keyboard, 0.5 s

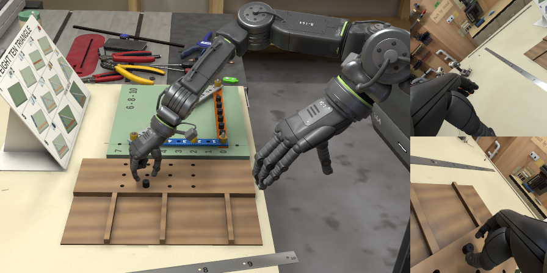R -118 775 1024, 1 100 0, -90 0 -45, 17, tips 13 18 104, 13 60 106, 5 37 62, -8 33 56, -18 33 50. L 137 436 592, 0 100 0, 98 0 18, 81, tips 13 10 103, 18 -89 104, 3 -90 105, -11 -90 102, -24 -88 86. Base. Camera 829, 2 54 84, 100 -3 0

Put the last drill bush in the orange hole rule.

R> a1 f21 w1 x6 thumb 0 4 0 index 0 -6 0
